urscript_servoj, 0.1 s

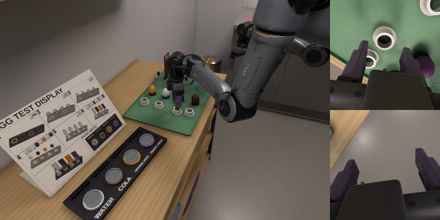R joints 17 -3 -11 80 -1 -97 12, 523 -148 92, 0 0 -100, 0 -100 0, 94. L joints 1 8 -5 96 50 -100 30, 418 320 73, 0 0 -100, 96 -27 0, 54. Torso joints 607. Base. Camera -299 709 680, 71 -32 -63, -44 -89 -4
servoj([0.2956, -0.0601, -0.1888, 1.3969, -0.0142, -1.6984, 0.2121]) # right
rq_move(0) # right
servoj([0.0220, 0.1360, -0.0846, 1.6798, 0.8709, -1.7496, 0.5162]) # left
rq_move(110) # left
set_torso([0.607])
set_base([0.000, 0.000, 0.0000])

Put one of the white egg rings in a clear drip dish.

servoj([0.0230, 0.1028, -0.0573, 1.6463, 0.8648, -1.7074, 0.4913]) # left
set_base([0.000, 0.000, 0.0005])
